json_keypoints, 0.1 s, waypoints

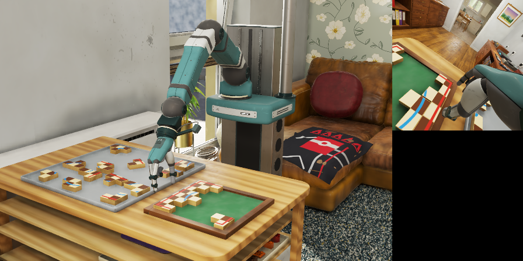R 741 166 68, 0 17 -99, 100 -2 -1, 44, tips 15 6 125, 15 87 126, 7 43 74. Base. Camera 1786 1024 610, -79 -56 -27, -58 82 0
{"arm": {"points": [740.8, 145.5, 186.1, 708.5, 166.6, 68.1, 772.5, 165.4, 67.7], "thumb": [15.3, 6.0, 124.6], "index": [14.8, 86.7, 125.6], "middle": [6.6, 43.3, 74.2]}, "base": [0.0, 0.0, 0.000]}

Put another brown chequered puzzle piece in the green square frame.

{"arm": {"points": [784.2, 84.2, 185.4, 752.2, 90.7, 65.7, 815.3, 91.9, 65.6], "thumb": [15.3, 6.1, 124.6], "index": [14.8, 86.9, 125.6], "middle": [6.6, 43.3, 74.3]}, "base": [-0.3, 0.0, 0.000]}
